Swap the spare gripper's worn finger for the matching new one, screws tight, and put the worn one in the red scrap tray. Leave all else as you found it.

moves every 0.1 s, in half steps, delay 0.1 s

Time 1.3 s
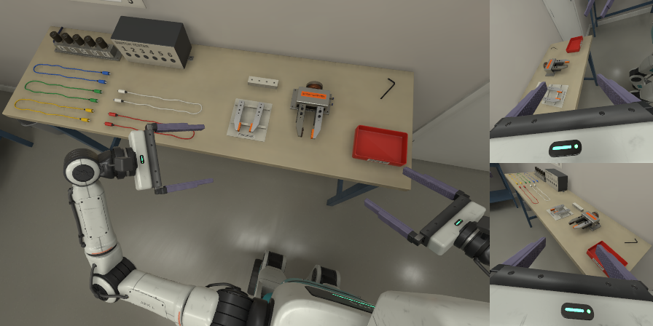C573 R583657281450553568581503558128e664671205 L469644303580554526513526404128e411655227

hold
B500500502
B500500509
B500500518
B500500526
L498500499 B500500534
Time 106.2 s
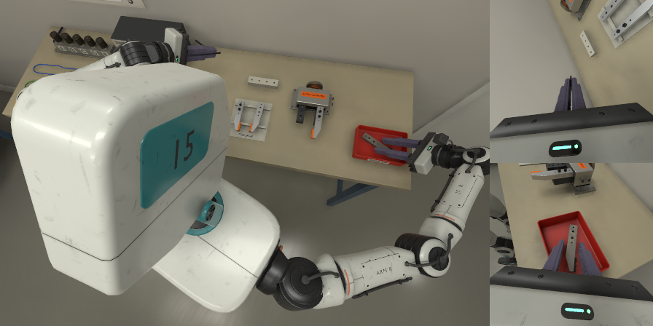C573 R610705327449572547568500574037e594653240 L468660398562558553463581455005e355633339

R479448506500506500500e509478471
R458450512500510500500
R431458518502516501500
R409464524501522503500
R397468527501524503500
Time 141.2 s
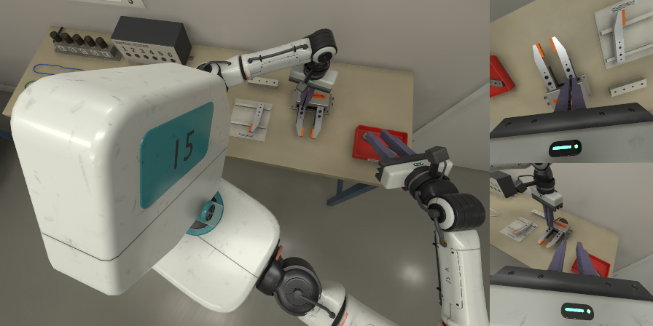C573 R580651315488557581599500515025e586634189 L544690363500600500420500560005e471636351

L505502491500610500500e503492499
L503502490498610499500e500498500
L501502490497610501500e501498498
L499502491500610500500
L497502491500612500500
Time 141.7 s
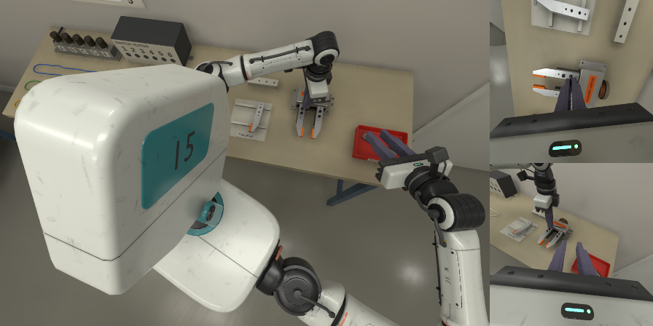C573 R580651315488557581599500515025e587635189 L545690361500600500503500600005e471634350

L496502492500610500500
L494502494499610502500
Re502500501 L494502494499610502500e492496506
L493502496500610500500e489496509
L492502498498610499500e489498509
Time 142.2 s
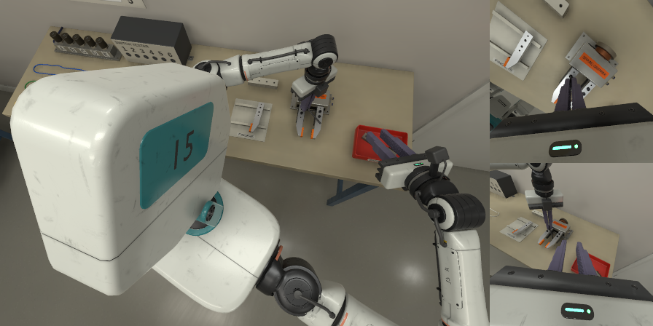C573 R580651315488557581599500515025e586634189 L544690359500600500589500545005e470634352

L492500500498610499500
L491500501500610500500
L492502504500610500500
L494502505500610500500
L496502507500610500500
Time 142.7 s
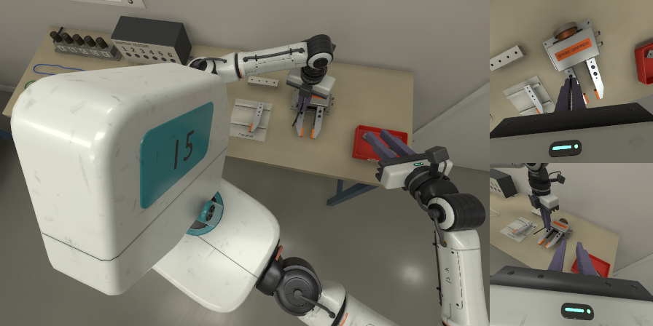C573 R580651315488557581599500515025e587634189 L541690359500600500582500443005e467634354

L496502507500602500500e497494503
L499502504500564500500
hold
hold
hold
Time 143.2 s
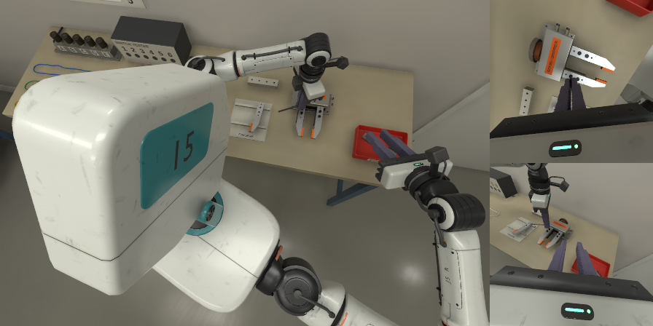C573 R580651315488557581599500515025e587635189 L540690361500600500526500403005e466634355

L501494498500484500500
L501486496500464500500
L504486495500434500500
L504494495500406500500
L506500495500396500500e506500495
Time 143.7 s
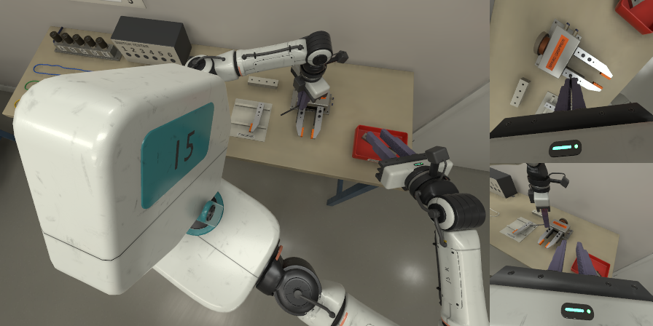C573 R580651315488557581599500515025e587635189 L541688360500600500552500415005e467633354

L508500496500394500500
L508500496500394500500
L507502498500394500500e508498494
L508500500500394500500
L508498502500394500500
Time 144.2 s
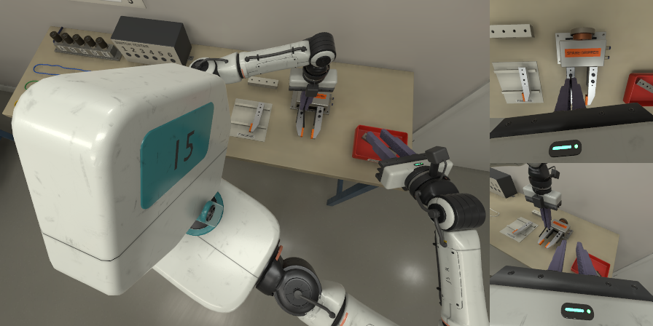C573 R580651315488557581599500515025e587634189 L543688359500600500600500500005e469633353

L508500502500394500500
L507502504500400500500
L503508503500438500500e501500498
L500514500500486500500
L496510499500538500500
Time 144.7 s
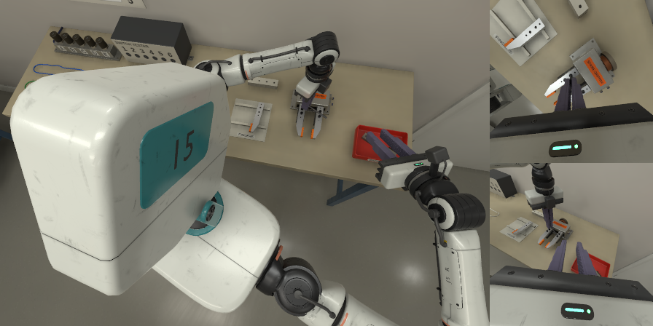C573 R580651315488557581599500514025e586634189 L544689360500600500564500577005e471634351

L495506496500574500500
L495502496500588500500
L495502496500584500500
L496502499499552502500
L498502499499518502500
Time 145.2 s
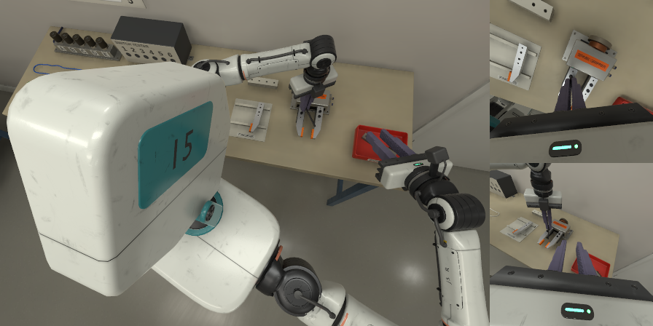C573 R580651315488557581599500515025e586634189 L543690359501600500596499526005e469635353

hold
hold
L498502499500534500500
L496502499500568500500e494492505
L494502500500578500500
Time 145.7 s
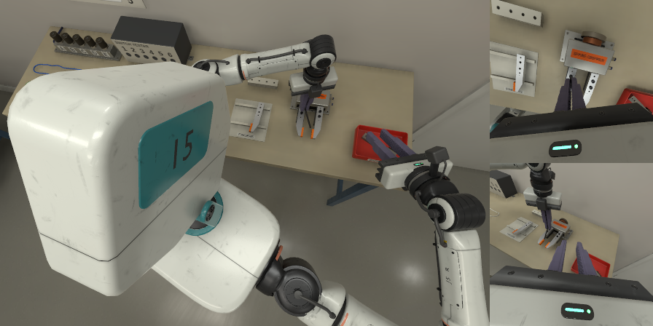C573 R580651315488557581599500515025e586634189 L543690359500600500600500508005e469635353

L496502501500572500500
L497502501500546500500
hold
hold
hold
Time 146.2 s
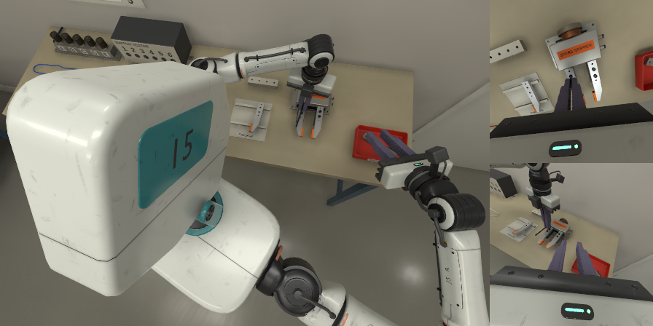C573 R580651315488557581599500515025e586634188 L542690359500600500592500461005e468634354

L498502499501528498500
L497502501501548498500
L497502501500536500500
hold
hold
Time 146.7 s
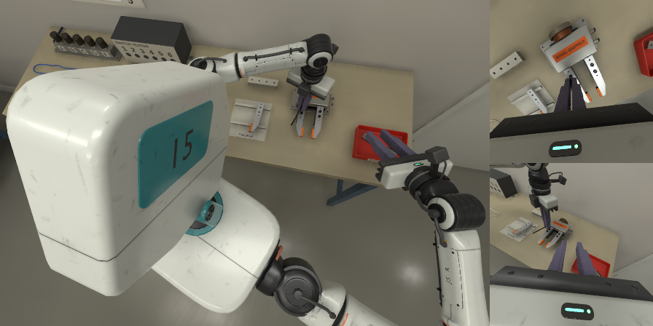C573 R580651315488557581599500514025e586634188 L541690359500600499581500442005e467634354

hold
L503500499501476498500
L503498497501454498500
L503488497500464500500
L503476499499476502500
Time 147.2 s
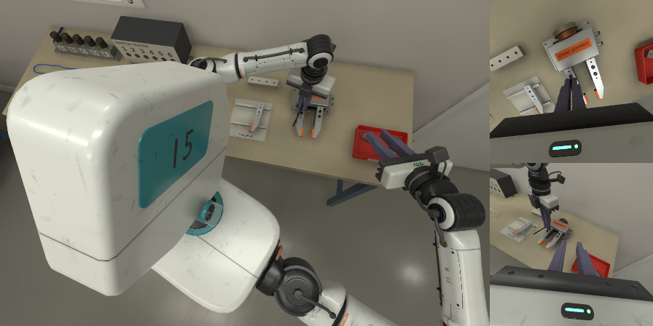C573 R580651315488557581599500515025e586634188 L542690359501600500590500457005e467634354

L504482499500446500500
L506494500500408500500e504490495
L507500498500392500500
L508498496500390500500
L508500496500390500500
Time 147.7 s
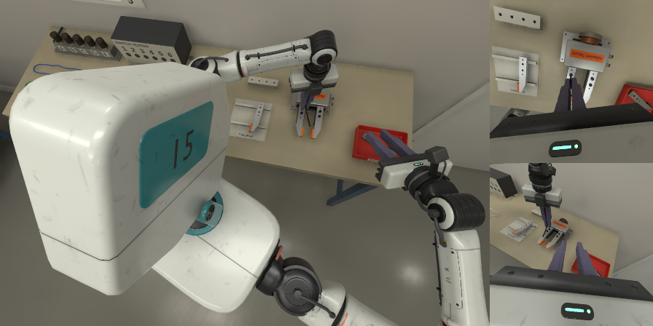C573 R580651315488557581599500515025e586634189 L543687359500600500598500521005e469632352

L506500500500388500500
L504500501500388500500e506500495
L501500503500388500500
L499500502500388500500
L499500502498390499500e497500501
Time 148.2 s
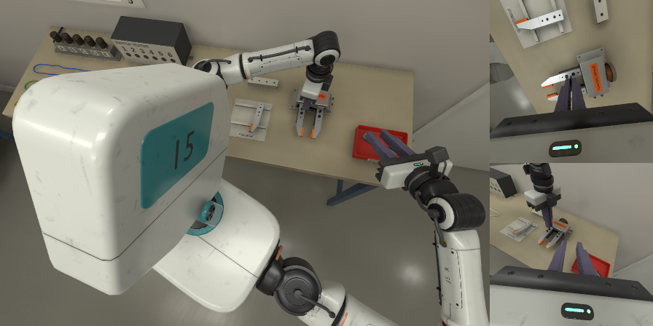C573 R580651315488557581599500515025e587635189 L544686359500600500528500596005e471633351

L497500501498390499500
L495500503500388500500
L493500502500388500500
L492500500500388500500e494502506
L490500497497388501500e489498507
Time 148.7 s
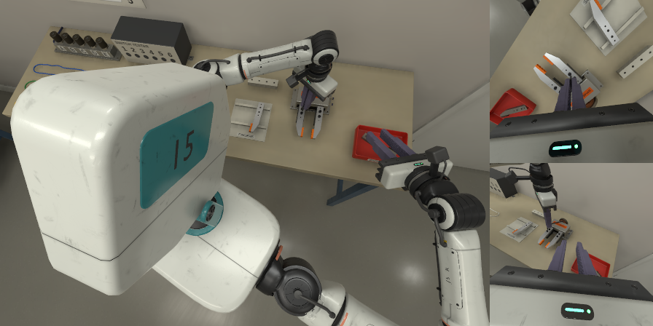C573 R580651315488557581599500515025e586634189 L543686359500600500429500570005e470634352

L490500497498388499500
L490502497500388500500
L490502497500388500500
L492500498500388500500
L493502496498390499500e494506506
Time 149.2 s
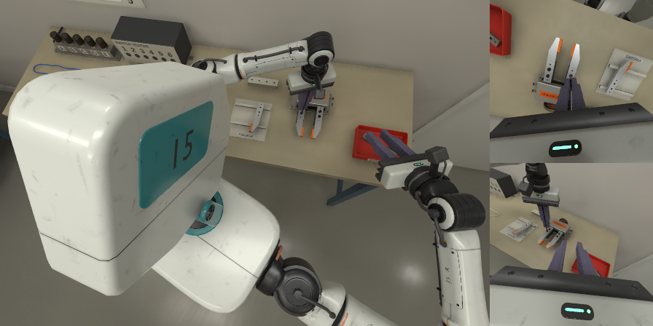C573 R580651315488557581599500515025e586634189 L541687358500600500405500470005e468636354

L494502494500390500500e494504505
L495500494500396500500e499506502
L497506495500436500500
L500512500500486500500
L501508503500544500500
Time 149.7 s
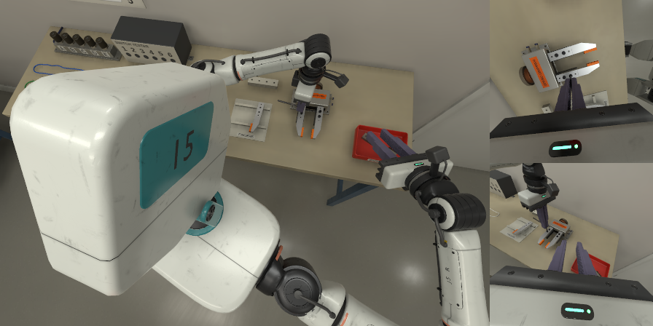C573 R580650315488557581599500515025e586634189 L539687357500600500466500406005e466638355

L505502506500590500500
L506502506500608500500
L507502504500610500500
L508502502500610500500e508488496
L508502500500610500500e508488496
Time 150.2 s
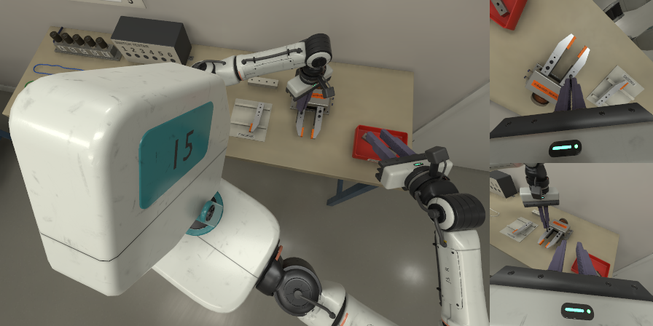C573 R580651315488557581599500515025e586634189 L540688358500600500410500457005e467637354

L509502499500610500500e509494492
L509502497500610500500e509494492
L508502496500610500500e504496495
L508502494500610500500
L506502494500610500500
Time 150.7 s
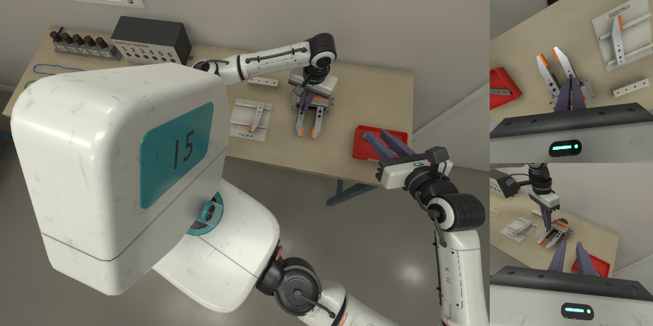C573 R580651315488557581599500514025e586634189 L543688358500600500418500558005e469635352

L505502491500610500500
Re502500501 L503502490500610500500e497494501
L501502490500610500500e497492501
L499502491498610499500e497498503
L497502491498612499500e492504506
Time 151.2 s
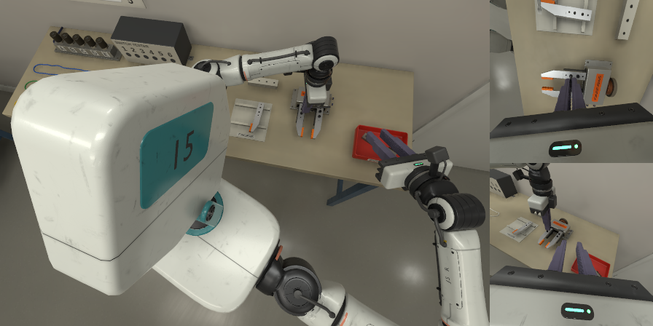C573 R580651315488557581599500515025e587635189 L544688356500600500511500599005e470634352

L496502492500610500500e492498506
L494502494500610500500
L493502496498610499500
L493502496498610499500
L492500498500610500500
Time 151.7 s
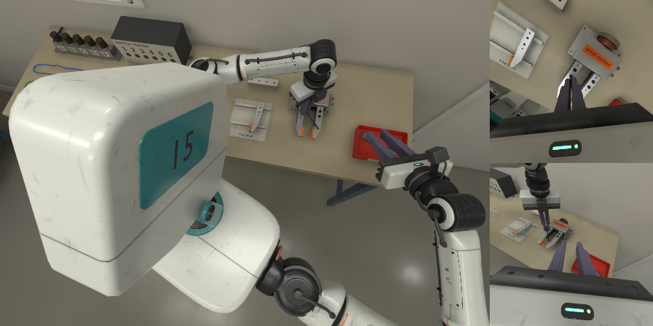C573 R580651315488557581599500515025e586634189 L542689354500600500593500538005e468634353

L492500500500610500500
L493500502500610500500e492496506
L492500504500610500500
L494500505500610500500
L496500505500602500500e494494505
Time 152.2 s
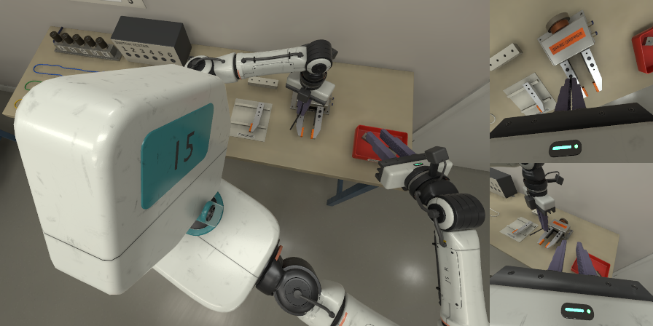C573 R580651315488557581599500515025e587635189 L540689355500600500578500437005e466634355

L499500504500564500500
hold
hold
hold
L501494498498484499500
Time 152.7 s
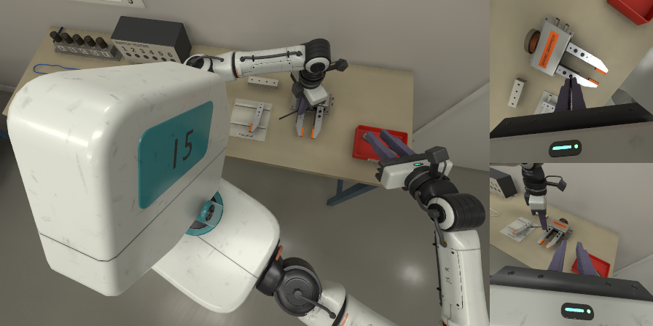C573 R580651315488557581599500515025e586634189 L539689355500600500539500408005e465633356

L501488496498464499500
L504490495500432500500
L506498495502404501500
L508500496500392500500e508498494
L507500498500388500500
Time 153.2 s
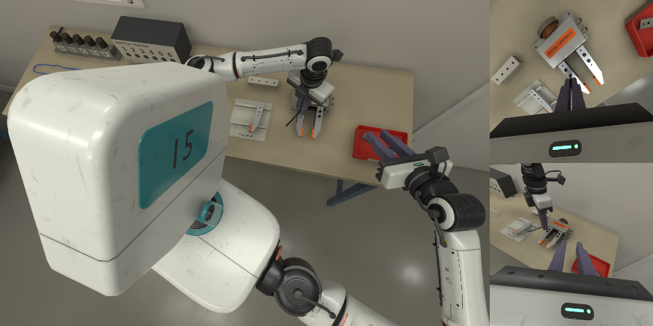C573 R580651315488557581599500514025e586634188 L540687354500600500578500438005e466633355

L506500500500388500500
L509500499500388500500
L508500500500388500500e511500493
L507500504500388500500e506494495
L506500506500388500500
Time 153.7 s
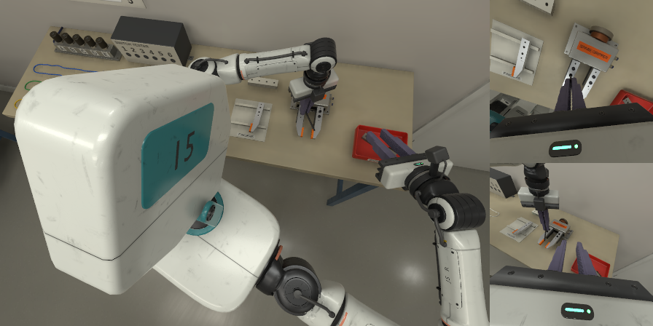C573 R580650315488557581599500515025e587635189 L542687354500600500591500540005e468633353

L506500506500388500500
L504500508500388500500
L501500509500390500500
L500500508500390500500e498500499
L498502508500388500500e495496503
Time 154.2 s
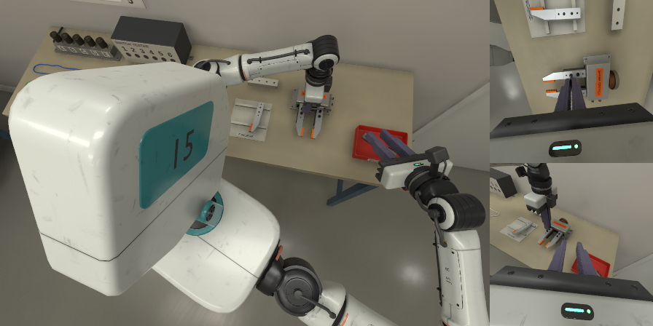C573 R580651315488557581599500515025e586634189 L544687356500600500508500600005e470634352

L498500508500388500500
L496500507498388499500
L494500506498388499500
Re500502500 L492500506500388500500e492502506
L491500501500388500500e491502508
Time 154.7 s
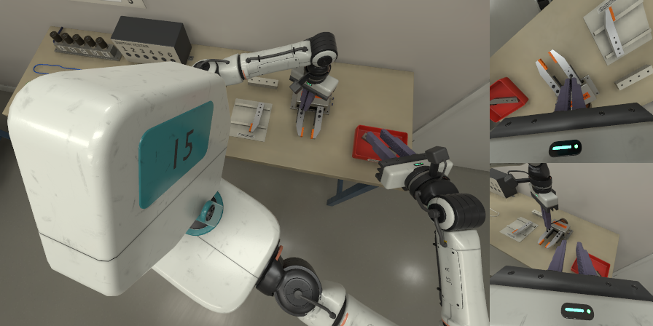C573 R580651315488557581599500515025e586634189 L543687358500600500415500553005e469635352

L492498500500388500500e489504507
L492500500500388500500e496506505
L492500498500388500500e494508506
L493500496498388499500e494508506
L494500494500396500500e494504505
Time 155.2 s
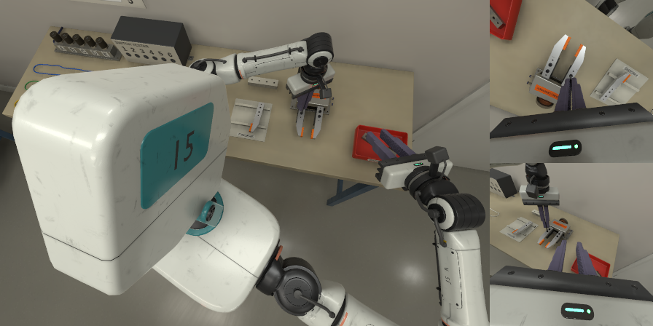C573 R580651315488557581599500515025e587634189 L540687358500600500413500450005e467636354

L495510494500436500500e497508503
L500514500500488500500e497510501
L503510505500546500500e503502499
L505504504500592500500
L507502504500612500500
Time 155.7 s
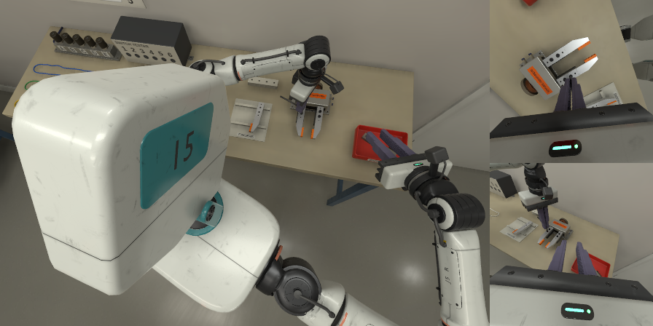C573 R580651315488557581599500515025e586634189 L540689358500600500435500424005e466637355

L510502503500614500500
L510502501500614500500
L509502499500616500500e508492496
Re500500500 L509502497500616500500e506490495
L508502494500614500500e504490495
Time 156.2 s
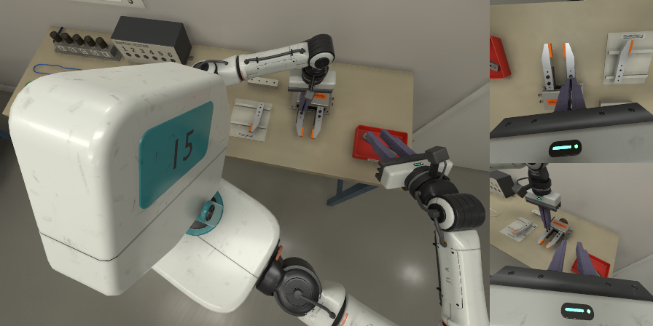C573 R580651315488557581599500514025e586634189 L542689359500600500403500523005e468636353

L506502494500614500500
L505502491500616500500
L503502490500616500500
L501502490500614500500
L499502491500614500500
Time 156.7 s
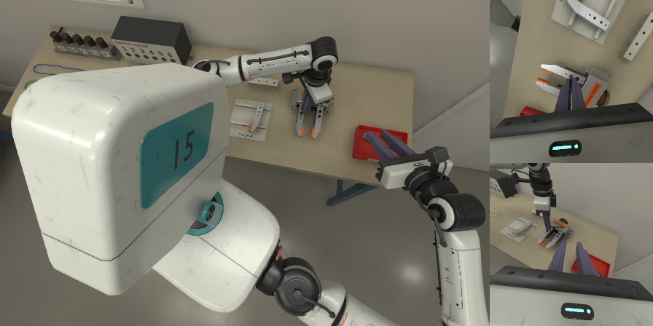C573 R580651315488557581599500514025e587634189 L544689357500600501478500598005e470634352

Re500500500 L499502491497614501500e497494501
L496502492499614502500
L494502492500616500500
L494502494500616500500
L493502496500614500500
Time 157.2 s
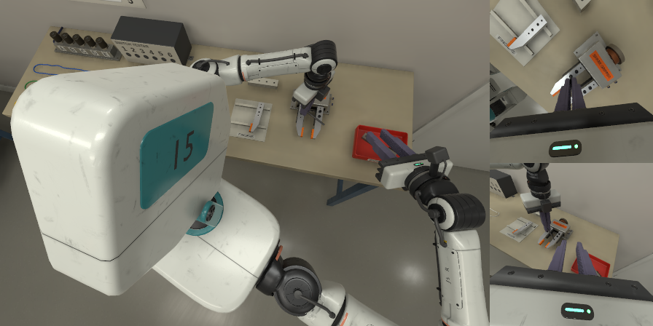C573 R580651315488557581599500515025e586634189 L543689355500600501578500563005e469634353

L492502498498614499500e491498508
L492500500498614499500e489496509
L491502501500614500500e489496509
L492502504500616500500
L494502506500616500500
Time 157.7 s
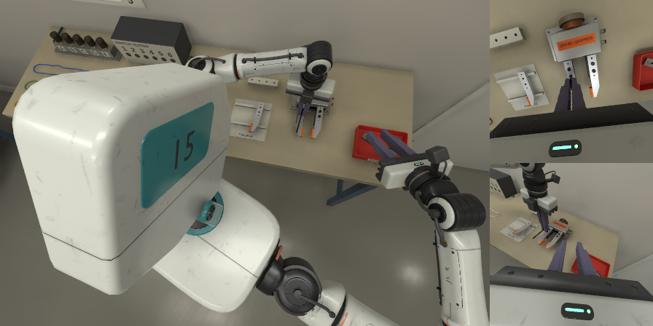C573 R580650315488557581599500515025e587634189 L540689354500600500591500459005e466633355

L496502507500606500500
L499502504500566500500
hold
hold
hold
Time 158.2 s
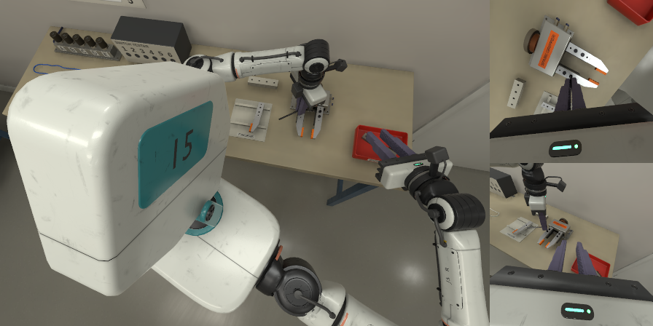C573 R580651315488557581599500515025e586634189 L539689355500600500539500408005e465634356

L501494498500484500500
L503486497500464500500
L504486495500432500500e506490495
L504494495500402500500e503492497
L507500498500390500500
